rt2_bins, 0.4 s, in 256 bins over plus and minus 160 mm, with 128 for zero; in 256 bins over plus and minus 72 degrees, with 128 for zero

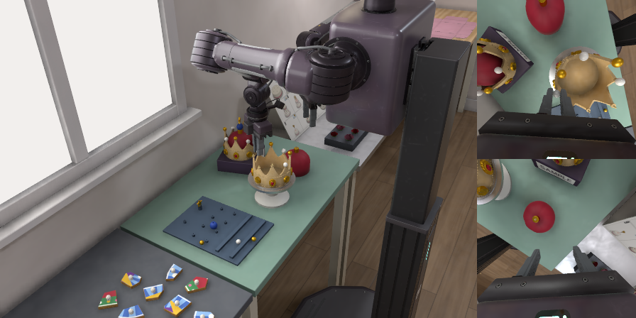R 351 -265 181, 0 0 -100, 71 -71 0, 66. L 409 -6 169, 1 0 -100, -87 50 -1, 14. Base. Camera -296 1084 966, 49 -68 -54, -83 -56 -5

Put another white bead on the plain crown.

0 128 128 128 128 128 128 103 128 128 128 128 128 128 188 128 128 128
